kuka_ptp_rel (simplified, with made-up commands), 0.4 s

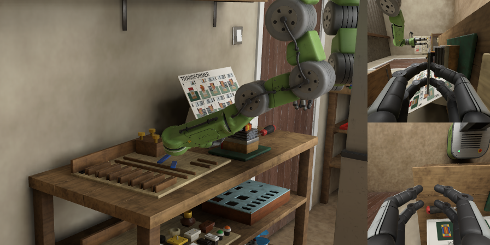R joints 51 -22 83 53 62 -151 -78, 332 -504 135, 0 0 -100, 0 100 0, 22, tips 18 -19 147, 18 19 147, -18 19 147, -18 -19 146. L joints 7 -24 78 11 127 -122 -76, 414 -13 114, -6 -100 -2, 5 1 -100, 0, tips 19 7 145, 18 -7 146, -18 -7 146, -18 7 146. Torso joints 767. Base. Camera -523 1484 536, 58 -78 -22, -80 -60 2

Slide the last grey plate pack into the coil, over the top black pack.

R: GRIP(22.6)
L: PTP_REL {A1 -1.72, A2 -0.19, A3 -2.74, A4 0.04, A5 1.26, A6 3.84, A7 -2.82}
L: GRIP(0.3)
L: SET_thumb({thumb_x 0.1, thumb_y 1.2, thumb_z 1.5})
